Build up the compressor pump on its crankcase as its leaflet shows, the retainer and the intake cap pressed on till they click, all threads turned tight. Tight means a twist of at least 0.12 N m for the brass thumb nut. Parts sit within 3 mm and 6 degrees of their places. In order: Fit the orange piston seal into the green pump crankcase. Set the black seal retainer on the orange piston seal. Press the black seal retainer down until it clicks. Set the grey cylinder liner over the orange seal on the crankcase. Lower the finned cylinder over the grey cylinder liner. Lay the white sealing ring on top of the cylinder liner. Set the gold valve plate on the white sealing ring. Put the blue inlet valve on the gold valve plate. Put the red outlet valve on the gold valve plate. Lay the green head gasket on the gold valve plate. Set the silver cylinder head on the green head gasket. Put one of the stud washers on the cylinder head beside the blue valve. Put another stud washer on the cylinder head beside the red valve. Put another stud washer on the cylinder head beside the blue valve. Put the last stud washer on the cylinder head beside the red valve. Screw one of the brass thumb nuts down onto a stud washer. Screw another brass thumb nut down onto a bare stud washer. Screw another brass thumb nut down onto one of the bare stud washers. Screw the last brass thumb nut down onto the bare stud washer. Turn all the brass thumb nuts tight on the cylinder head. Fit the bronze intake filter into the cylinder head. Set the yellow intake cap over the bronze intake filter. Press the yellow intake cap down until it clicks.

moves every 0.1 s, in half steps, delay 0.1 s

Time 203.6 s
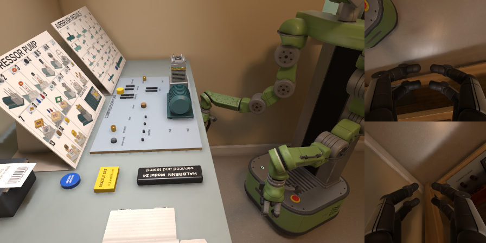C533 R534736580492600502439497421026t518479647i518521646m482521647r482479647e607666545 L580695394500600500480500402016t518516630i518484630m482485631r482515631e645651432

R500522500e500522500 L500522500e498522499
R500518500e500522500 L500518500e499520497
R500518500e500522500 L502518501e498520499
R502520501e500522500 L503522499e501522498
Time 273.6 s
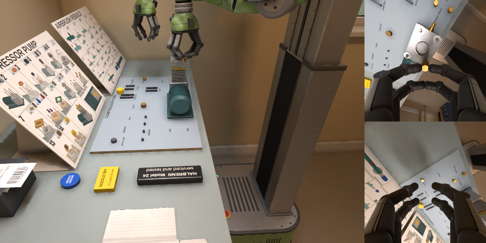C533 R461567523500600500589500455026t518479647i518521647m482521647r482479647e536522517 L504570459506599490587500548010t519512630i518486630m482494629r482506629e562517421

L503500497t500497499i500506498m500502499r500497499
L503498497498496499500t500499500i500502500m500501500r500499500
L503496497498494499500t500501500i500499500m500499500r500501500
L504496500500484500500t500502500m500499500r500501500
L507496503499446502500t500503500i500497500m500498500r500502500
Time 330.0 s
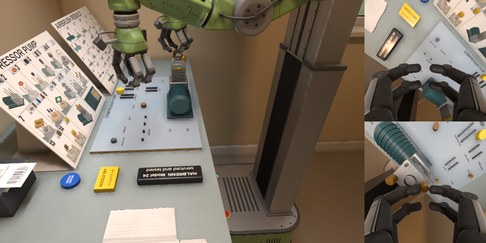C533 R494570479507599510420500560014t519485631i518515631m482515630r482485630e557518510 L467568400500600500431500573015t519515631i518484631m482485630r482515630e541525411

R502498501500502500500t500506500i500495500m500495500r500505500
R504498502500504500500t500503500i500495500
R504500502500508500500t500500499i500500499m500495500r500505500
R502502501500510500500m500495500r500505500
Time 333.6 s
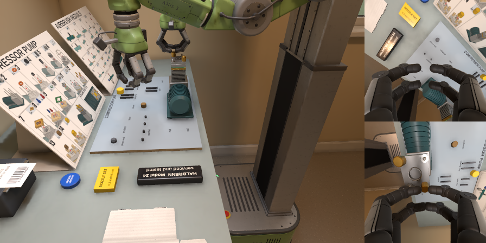C533 R492570479502599512401500517010t518487630i518513630m482506629r482494629e555531509 L467568400500600500431500573015t519515631i518484631m482485630r482515630e541525411

R504502502500506500500
hold
Re502478501
hold
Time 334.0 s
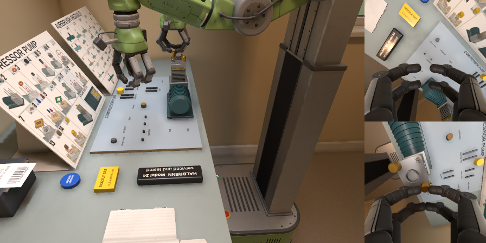C533 R493570479502599511403500523010t518487630i518513630m482506629r482494629e555531509 L467568400500600500431500573015t519515631i518484631m482485630r482515630e541525411

hold
R501500503t500505498i500493497m500495497r500505497
R501498503t500502499i500497499m500498499r500502499
Rt500499500i500501500m500501500r500499500
Ri500502500
Rt500498500i500503500m500502500r500498500
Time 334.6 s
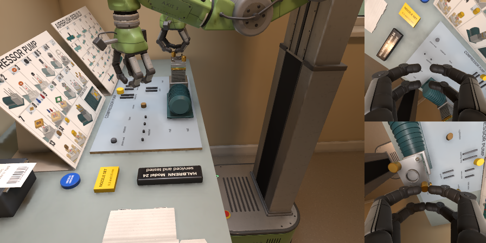C533 R492570480502599512403500522011t518486630i518513630m482507629r482493630e555531509 L467568400500600500431500573015t519515631i518484631m482485630r482515630e541525411

Rt500497500i500503500m500503500r500497500
Rt500497500
R502498501500498500500t500499500i500501500m500506500r500494500
R495492507500492500500t500499500i500501500m500507501r500493501
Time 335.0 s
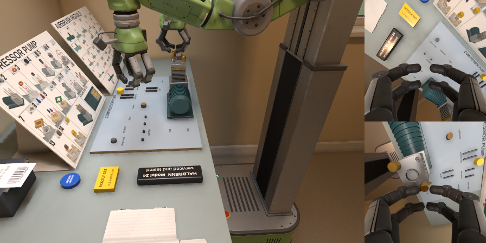C533 R492570480502599512402500522017t518483630i518516630m482510629r482489629e555531509 L467568400500600500431500573015t519515631i518484631m482485630r482515630e541525411

R484484517498482499500
R465476537496464498500m500504501r500496501
R445474555496448498500
R428482570496436498500
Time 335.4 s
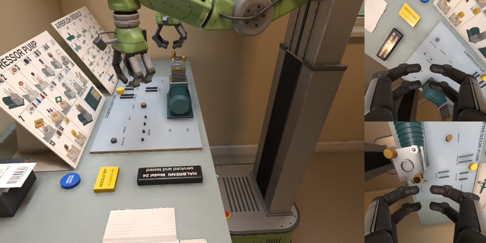C533 R485566486501599510400501498018t518482630i518516630m482516630r482484630e552527509 L467568400500600500431500573015t519515631i518484631m482485630r482515630e541525411

R420492577496432500500t500501500
R416498582497428501500
R416502582497426501500
R418516578498422504500
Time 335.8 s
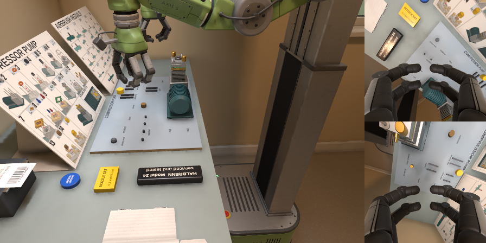C533 R467566503498600506414501449017t518483630i518517630m482516630r482483630e542525511 L467568400500600500431500573015t519515631i518484631m482485630r482515630e541525411

R424536574498416504500
R438566561500414504500
R456590544501414507500
R473606528501420507500
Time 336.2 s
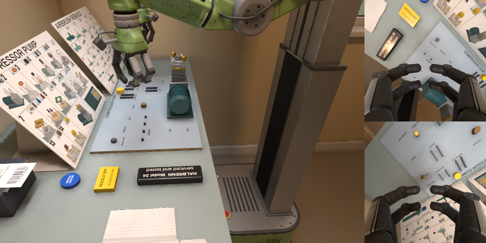C533 R453578515493600502458499409017t518483630i518517630m482517630r482483630e535528514 L467568400500600500431500573015t519515631i518484631m482485630r482515630e541525411

R484612517501426507500
R492608510503440508500
R495598507501456507500
R498572504500476504500
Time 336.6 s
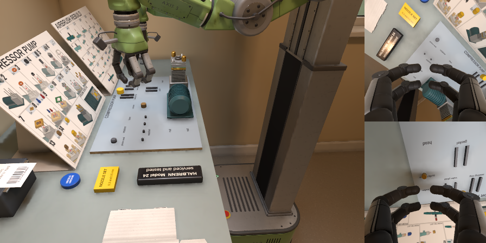C533 R450600518489599499501499400017t518483630i518517630m482517630r482483630e535534515 L467568400500600500431500573015t519515631i518484631m482485630r482515630e541525411

R500544500501490503500
R503520499501498503500
R503506497
hold
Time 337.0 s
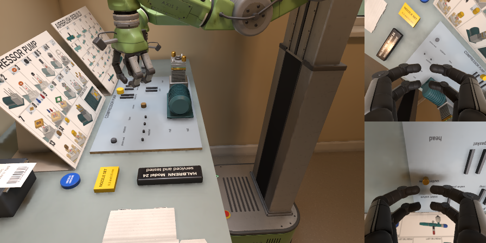C533 R450606519488599499505500400017t518483630i518517630m482517630r482483630e535535516 L467568400500600500431500573015t519515631i518484631m482485630r482515630e541525411

hold
hold
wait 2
R502504501
R500508500
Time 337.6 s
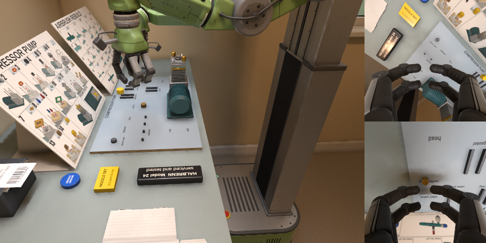C533 R450607518488599499505500400017t518483630i518517630m482517630r482483630e535536516 L467568400500600500431500573015t519515631i518484631m482485630r482515630e541525411

R501516498
R501522498
R503524499
R500520500
